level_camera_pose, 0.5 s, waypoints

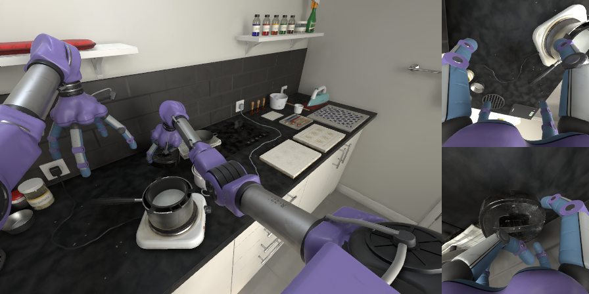R -280 549 787, -33 91 26, -72 -42 55, 26, tips 0 34 121, 83 0 181, 0 79 179, -83 0 180. L -398 344 508, 0 100 0, 97 0 26, 195, tips 0 110 179, 110 0 179, 0 -110 179, -110 0 179. Camera 639, 0 55 83, 100 0 0
R430637447467591526428458555026t500500500i500500500m500500500r500500500 L401586377500600500597500526195t500500500i500500500m500500500r500500500

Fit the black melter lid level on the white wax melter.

R455622439460591512413458527026t500500499i494500500r506500500
